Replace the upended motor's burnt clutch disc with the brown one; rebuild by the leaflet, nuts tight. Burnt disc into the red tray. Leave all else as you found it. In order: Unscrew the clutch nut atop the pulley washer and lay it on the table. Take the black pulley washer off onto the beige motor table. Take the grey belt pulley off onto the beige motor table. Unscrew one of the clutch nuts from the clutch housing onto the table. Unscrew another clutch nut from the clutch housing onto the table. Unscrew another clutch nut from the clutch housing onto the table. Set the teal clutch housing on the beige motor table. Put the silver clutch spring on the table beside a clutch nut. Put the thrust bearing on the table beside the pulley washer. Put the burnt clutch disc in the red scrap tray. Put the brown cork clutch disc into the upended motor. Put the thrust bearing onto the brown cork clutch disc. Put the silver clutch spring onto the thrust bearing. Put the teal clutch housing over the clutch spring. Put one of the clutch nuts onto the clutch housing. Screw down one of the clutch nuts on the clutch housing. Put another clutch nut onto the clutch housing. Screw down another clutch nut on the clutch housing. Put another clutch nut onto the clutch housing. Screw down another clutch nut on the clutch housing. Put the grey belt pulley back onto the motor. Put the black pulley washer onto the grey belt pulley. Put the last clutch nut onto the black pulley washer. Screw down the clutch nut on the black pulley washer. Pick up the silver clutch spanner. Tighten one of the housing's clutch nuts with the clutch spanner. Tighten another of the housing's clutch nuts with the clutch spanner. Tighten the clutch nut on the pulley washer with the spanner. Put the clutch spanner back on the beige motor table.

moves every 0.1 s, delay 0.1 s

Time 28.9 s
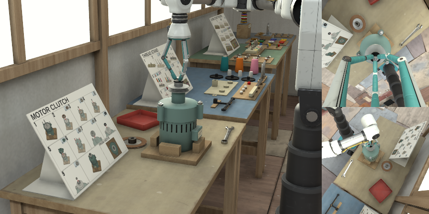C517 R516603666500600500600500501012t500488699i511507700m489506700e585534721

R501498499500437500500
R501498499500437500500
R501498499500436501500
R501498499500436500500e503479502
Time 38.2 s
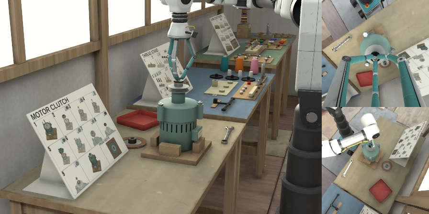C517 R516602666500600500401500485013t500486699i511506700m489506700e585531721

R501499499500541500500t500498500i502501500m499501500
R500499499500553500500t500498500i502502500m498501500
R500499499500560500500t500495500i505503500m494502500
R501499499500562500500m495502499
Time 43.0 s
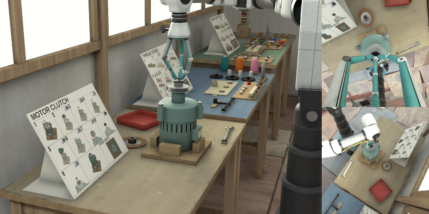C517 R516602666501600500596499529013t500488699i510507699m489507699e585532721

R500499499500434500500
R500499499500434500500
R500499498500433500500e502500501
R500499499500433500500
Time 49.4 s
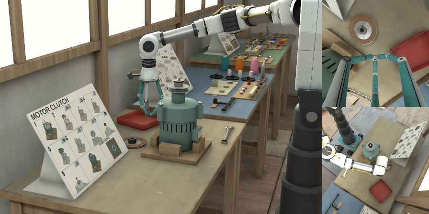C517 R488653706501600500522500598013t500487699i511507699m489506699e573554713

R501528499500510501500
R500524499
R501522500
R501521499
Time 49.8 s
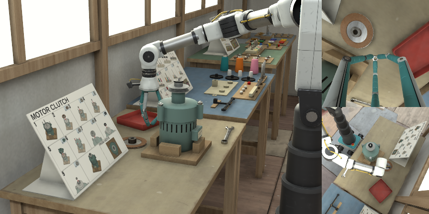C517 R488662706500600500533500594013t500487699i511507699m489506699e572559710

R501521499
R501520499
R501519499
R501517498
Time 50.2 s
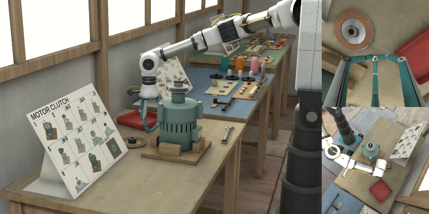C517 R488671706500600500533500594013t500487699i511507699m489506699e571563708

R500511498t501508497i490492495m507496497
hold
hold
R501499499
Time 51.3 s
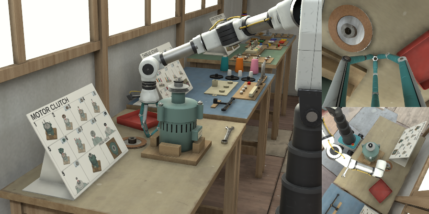C517 R487675706500600500533500595014t500486699i511507699m489507699e569566706

Rt500498499i502501499m498501499
Rt500497500i503502500m498501500
Rt500497500i504502500m497502500
hold
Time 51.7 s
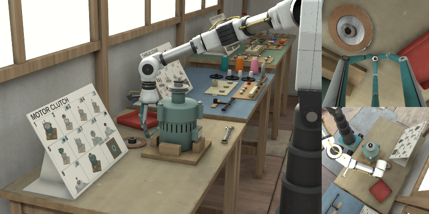C517 R488675706500600500533500595018t500484699i513507699m487508699e569566706

Rm498501500
hold
hold
R501490499t500493500i507504500m495503500
R501479499t500485501i514508501m490506501
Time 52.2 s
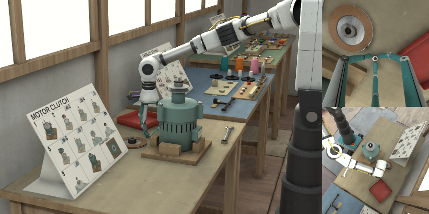C517 R488675706500600500533500595024t500481699i516509699m484509699e569566706

R500464499t500489500i511506500
R501454499t500495500i505503500m494503500
R501444498500504500500
R503438497500507500500i499499500
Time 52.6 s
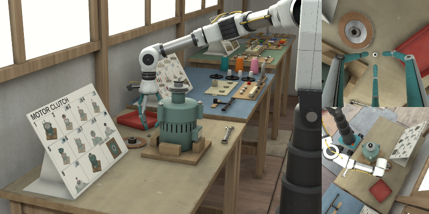C517 R487663706500600500533500594049t500469699i527516699m474515699e571561709

R506436493500511500500
R509437488500514500500
R514439481500515499500
R517441476500515499500
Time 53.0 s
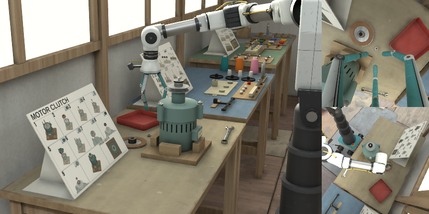C517 R489641703499600500546500589048t500469699i527515699m474515699e576550715

R520443472500514499500e512475510
R521445471500514499500e513477509
R523446469499514499500e510479507
R523447468499515499500e510481506
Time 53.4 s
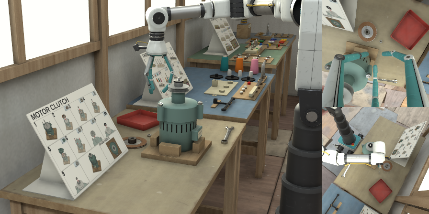C517 R495623696499600501559500581048t500469699i527515699m474515699e581541719

R524448467500515499500e509481505
R524449466500514499500e505482503
R526451464500514499500e504483502
R527456462500514499500e504484502
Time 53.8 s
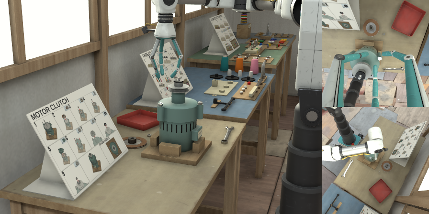C517 R504602683499600500574500567048t500469699i527515699m474515699e584534721

R528466461499513499500
R528481461499511499500
R522499470500508499500
R515514479500506499500
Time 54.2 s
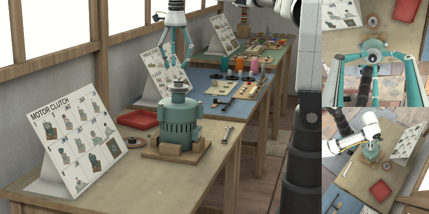C517 R513592669499600500584500555048t500469699i527515699m474515699e585529721

R508523489
R503525495
R501524498
R501521499
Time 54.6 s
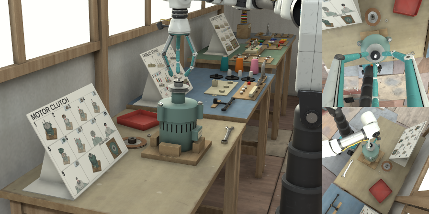C517 R516599666500600500586500552048t500469699i527515699m474515699e585532721

R501513498
R501506499
hold
hold
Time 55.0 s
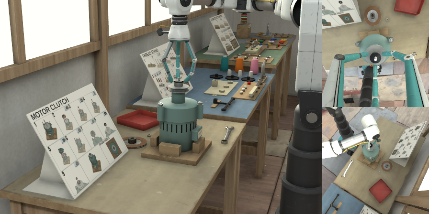C517 R516604666500600500586500552048t500469699i527515699m474515699e585534721

hold
Rt500502500i498499500m502499500
Rt500505500i496498500m504498500
hold
Rt500505500i496498500m504498500
Rt500505500i496498500m504498500
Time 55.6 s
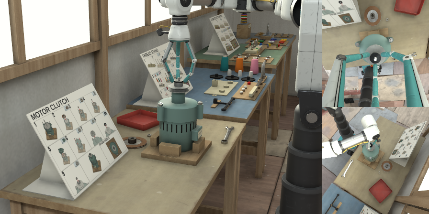C517 R516604666500600500586500552040t500474699i523513699m477513699e585534721

hold
Rt500499500i497498500m504498500
Rt500501500i499499500m501499500
Rt500509498i490494497m510494497
Rt500518495i480489493m520488493
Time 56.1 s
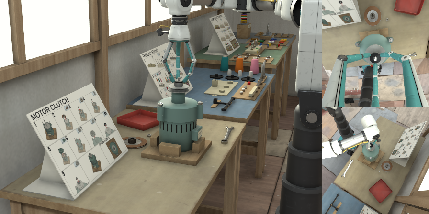C517 R516604666500600500586500552034t500476700i520511699m480512700e585534721

Rt500520493i476486490m525486490
Rt500511496i485492494m516491494
Rt500511496i484491494m517490493
Rt500513496i482490493m519490493
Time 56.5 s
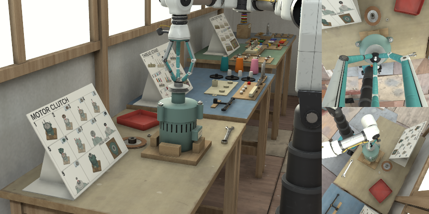C517 R516604666500600500586500552024t500483698i516509698m483509698e585534721

Ri481489492m520489492
Rt500515495i480488492m522488492
R501500498i479487492m523488491
R501493498
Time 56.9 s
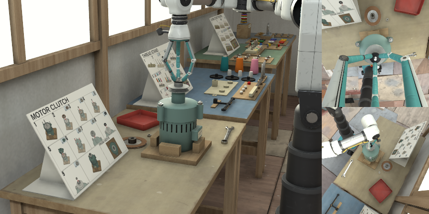C517 R516604666500600500586500552024t500483698i516510698m483509698e585534721

R501483498
R500471498t500512496i483489493m519491493
R500465495t500509497i487491495m516493495
R497470486500498500500
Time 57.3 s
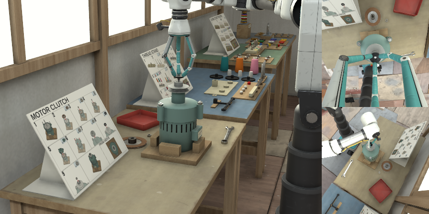C517 R516598666500600500586500552024t500483698i515510698m482508698e585533721

R494483475500497500500
R489501461500495500500e473498485
R486516452500494500500e466504480
R486532450500493500500e465512478
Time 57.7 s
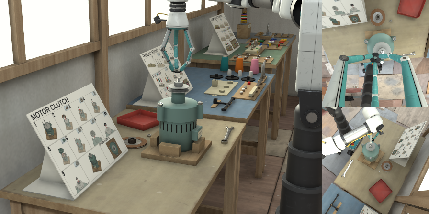C517 R513593657500600500583500555024t500483698i515510698m483508698e578530718

R487543452500493500500e467518477
R489549457500492500500
R489552459500492501500t500510497i486491494m517492494
R490554461500492501500t500512496i483489493m519491493
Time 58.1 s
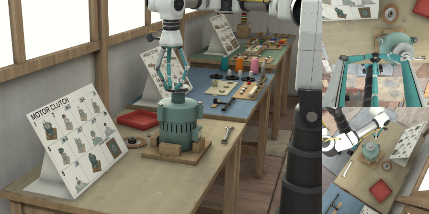C517 R508606642501600500579499562024t500483698i515510698m482508698e565534709

R489554461500493501500t500514495i481488492m522489491
R490554462500493501500t500515495i479487491m523489491
R490555463499492501500
R491556464499492501500
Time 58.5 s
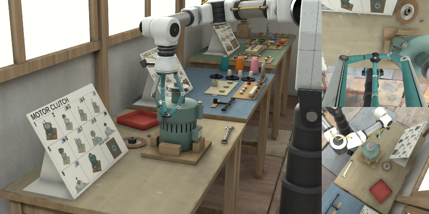C517 R504625628501600500573499569024t500483697i515510698m482508698e555544699

R491556464500492501500
R491555463500492501500
R490555464500492501500
R491555467500492501500
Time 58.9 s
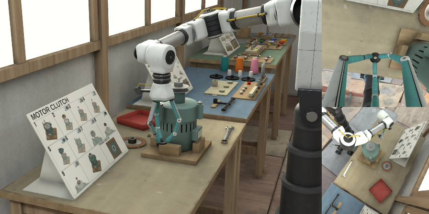C517 R500648614501600500564499576024t500483697i515510698m482508698e548555688

R492554471500493501500
R495546479
R498538489
R500528496
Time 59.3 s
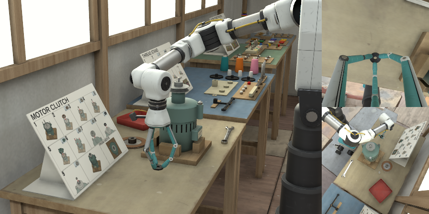C517 R497667605501600500559499581024t500483697i515510698m482508698e544566676

R501521498
R501513499
hold
hold
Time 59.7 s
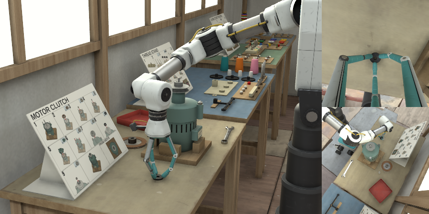C517 R497674605500600500559500581024t500483697i515510698m482508698e545571673

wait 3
Rt500512496i483488493m520490492
Rt500501499i495496497m508497497
Rt500488501i509504500m493506500
Rt500483502i514507501m488509501
Rt500484502i516509502m485510502
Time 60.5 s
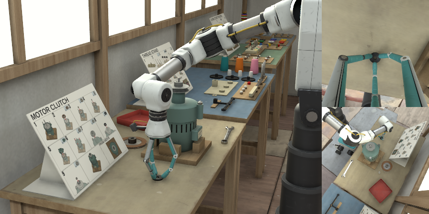C517 R497674605500600500559500581024t500482697i515509698m483508698e545571673

Rt500493501i508505501m492505501
Rm498501500
hold
Ri500499500
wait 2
R500490499t500505500i496498500m504498500
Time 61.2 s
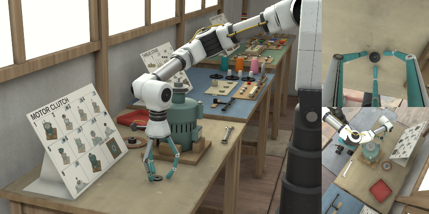C517 R497674605500600500559500581057t500465699i530517699m470517699e545571673

R500480500
R501465503t500505500m504498500
R503454507500502500500i498499500
R506446515500504500500t500509498i490494498m510494498
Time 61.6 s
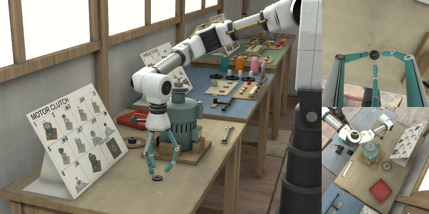C517 R497666606500600500559500581047t500471699i527515699m474515699e545568675

R508443523500506499500t500501500i499499500m502499500e507467532
R510442528500507499500i501501501m499500501
R510442530500508499500
R510442529500508499500
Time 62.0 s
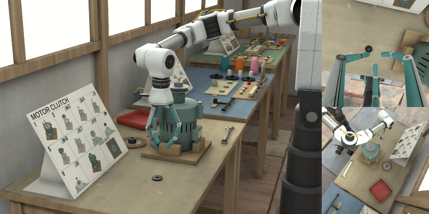C517 R499649613500600500564500577041t500473699i524513699m477513699e547557685

R510442530500508499500
R510443531501508499500
R511444533501508499500
R512445535501507499500
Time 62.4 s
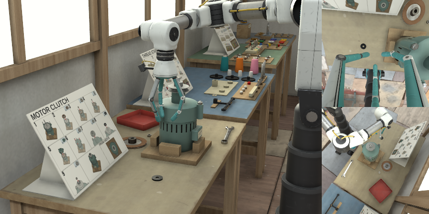C517 R503626625500600500572501569044t500472699i525514700m476514700e553546697

R512446536500507500500
R512446536500507500500
R512447536500508499500
R513451538501507499500
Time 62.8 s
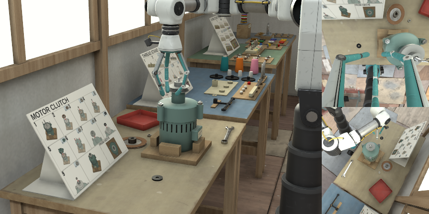C517 R507607638499600499578501563044t500472699i525514700m476514700e562537707

R513456541501507499500
R515468546501507499500e537484525
R516479549500507499500
R515494544500506500500
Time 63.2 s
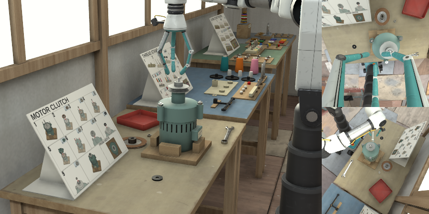C517 R512593654500600500583500555044t500472699i525514700m476514700e573530715

R511506533500504500500
R506517519
R503524507
R501527501
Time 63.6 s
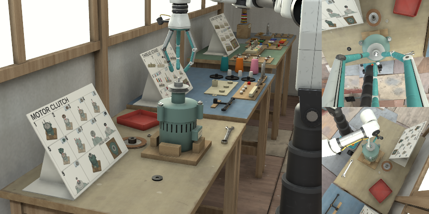C517 R516595665500600499586501552044t500472699i525514700m476514700e584530721

R501527499
R501525498
R501522499
R501514498
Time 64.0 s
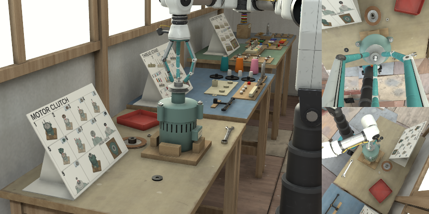C517 R516605666500600500586500552044t500472699i525514700m476514700e585534721

hold
hold
hold
Rt500503500i498498500m503499500
R500499499t500505500i496497500m505497500
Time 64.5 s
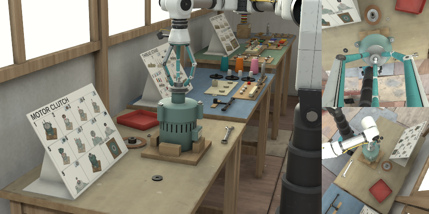C517 R516608666500600500586500551044t500472699i525514700m476514700e585536721

Rt500505500i496497500m505497500
Rt500505500i495498500m505497500
Rt500505500i495498500m505497500
Rt500505500i495498500m501500499
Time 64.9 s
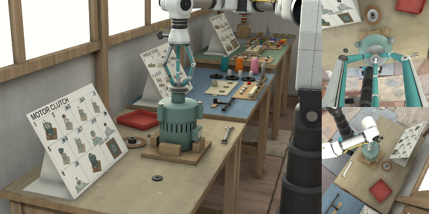C517 R516608666500600500586500552032t500478700i520511700m481511700e585536721

Rt500501500i498499500m503498499
Rt500506498i492495497m510494497
Rt500510496i487492495m516491495
Rm514492495
R501498499
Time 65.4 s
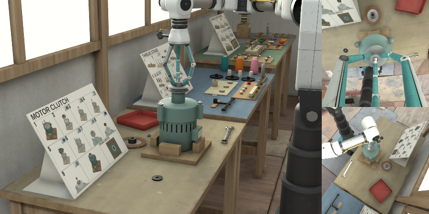C517 R516608666500600500586500552029t500480699i518510700m482510700e585536721

R501491499
R501481499
R501467498
R501456498i487493495m514491495
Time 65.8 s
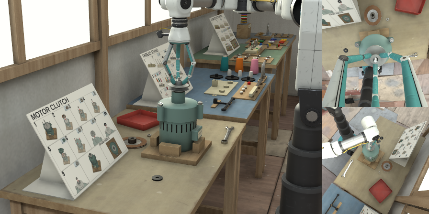C517 R516605666500600500586500552028t500480699i518510699m482510700e585535721

R501451496t500511497i485492494m516490494
R501453492t500513497i483491494m518490494
R501467480501498500500t500513496i483490494m519490493e489484493
R502484467501496500500e482491490
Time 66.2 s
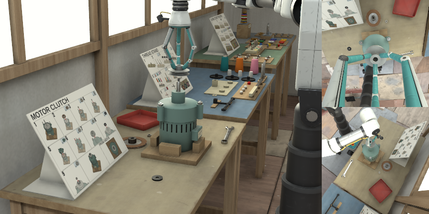C517 R516590665500600500586501551028t500480699i517511699m482510700e584529721

R502504454501493499500m519489493e475498487
R503520446500491499500e471506483
R503534446500491500500
R503543450499491500500
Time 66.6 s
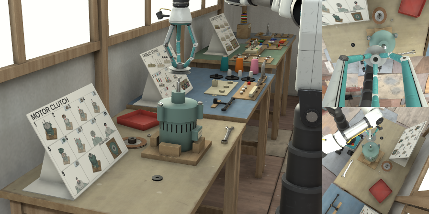C517 R516589651500600500582500557028t500480699i518511699m482510700e575527716

R503549455499491500500
R503551457499491500500
R503552458500491500500
R503553460500491501500
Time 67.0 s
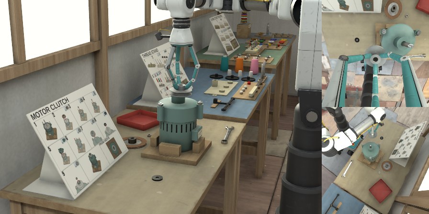C517 R517606635501600500575499566028t500480699i517511699m482510700e565535709

R503556466500491501500
R502559473500491501500
R502562479499490500500e491530485
R502564483499490500500
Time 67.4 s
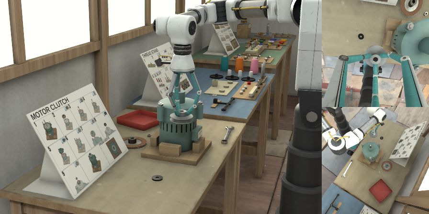C517 R517626623500600501567499574028t500480699i518511699m482510700e557546701

R501564487499490500500
R502563490500491501500
R501555494500493501500
R502546497500495501500
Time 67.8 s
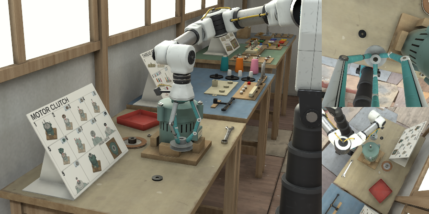C517 R517649618501600500558500582028t500480699i518511699m482510700e555557695

R501534499
R501526499
R500521499
R500517498
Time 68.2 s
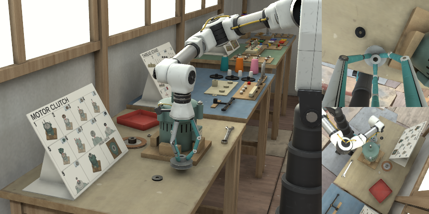C517 R518664617501600500554500584028t500480699i517511699m482510700e555564693

R501512499
hold
hold
hold
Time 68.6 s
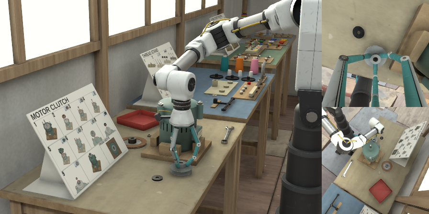C517 R517669617500600500554500584028t500480699i517511699m482510700e555567692

Rt500509497i487492495m514492495
Rt500503500i496497499m505497499
Rt500499500i501500500m499500500
Rt500499500i501501500m499501500
Rt500499500i501501500m498501500
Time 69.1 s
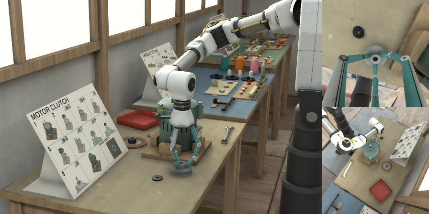C517 R517669617500600500554500584031t500478699i519511700m481511700e555567692

Rt500498500i501501500m498501500
Rt500494500i504503500m495503500
Rt500490500i508505500m492505500
Ri507504500
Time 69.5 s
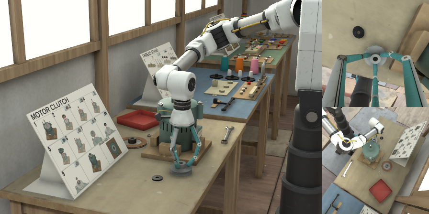C517 R518669617500600500554500584039t500474699i522513700m477513700e555567692

Rt500496500
hold
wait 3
R501490499t500505500i495497500m506497499
R501480499t500511500i490494500m511494499
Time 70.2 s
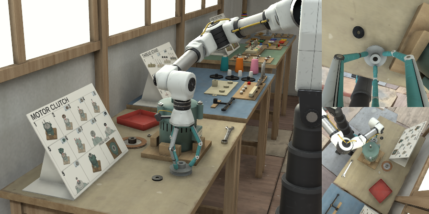C517 R518669617500600500554500584052t500468699i528516700m472516700e556567692

R500470499500501500500t500512500i490494500m511494500
R500466499500503500500t500504499i495497499m505497499
R500468498500508500500t500501500i499499500m501500500
R500473499501513500500t500502500i497498499m503498499
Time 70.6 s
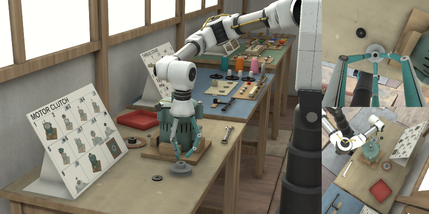C517 R517659617500600500556500583029t500479699i518510699m483510699e555563694

R501478499500517500500t500508498i490494497m510494497
R500481500500520500500t500499500i500499500m499500500e501492504
R500483500500522500500t500499501i503501501m497502501e501493504
R500484500500523499500i505503502m495503502e501494503
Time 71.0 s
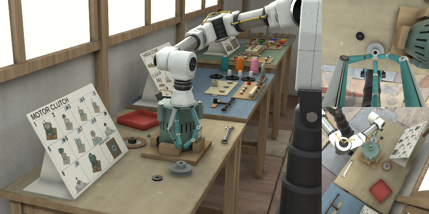C517 R517651617500600500572501569021t500481698i513507698m486508698e555559695

R500484499500524499500
R500483500500524500500
R500483500501523500500
R500482501501523500500
